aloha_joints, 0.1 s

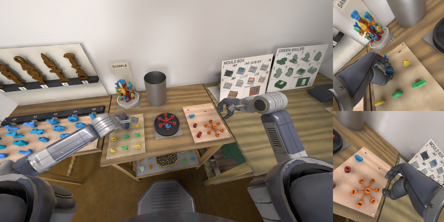R joints 82 51 -70 112 52 -82 6, 452 -327 113, 0 0 -100, 99 13 0, 33, tips 14 23 125, 24 70 126, 7 71 125, -10 40 66, -22 39 60. L joints 67 62 -104 118 26 -75 65, 447 210 34, -1 -1 -100, -99 -13 1, 4, tips 15 -38 123, 24 -55 125, 7 -58 125, -10 -40 59, -21 -40 54. Torso joints 639. Base. Head -3 52. Camera 108 -4 594, 62 -3 -79, -5 -100 0
[1.167, 1.077, -1.809, 2.052, 0.456, -1.303, 1.137, 0.04, 0.015, -0.038, 0.123, 0.024, -0.055, 0.125, 0.007, -0.058, 0.125, -0.010, -0.040, 0.059, -0.021, -0.040, 0.054, 1.424, 0.887, -1.219, 1.963, 0.914, -1.436, 0.109, 0.34, 0.014, 0.023, 0.125, 0.024, 0.070, 0.126, 0.007, 0.071, 0.125, -0.010, 0.040, 0.066, -0.022, 0.039, 0.060, 0.639, 0.000, 0.000, 0.000, -0.052, 0.901]

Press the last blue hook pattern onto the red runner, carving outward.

[1.111, 1.110, -1.716, 2.083, 0.523, -1.387, 1.137, 0.00, 0.016, -0.049, 0.119, 0.022, -0.048, 0.123, 0.006, -0.052, 0.122, -0.010, -0.040, 0.058, -0.021, -0.040, 0.052, 1.424, 0.887, -1.220, 1.962, 0.914, -1.435, 0.109, 0.34, 0.015, 0.023, 0.125, 0.024, 0.071, 0.126, 0.006, 0.071, 0.125, -0.010, 0.040, 0.066, -0.022, 0.039, 0.060, 0.639, 0.000, 0.000, 0.000, -0.052, 0.901]
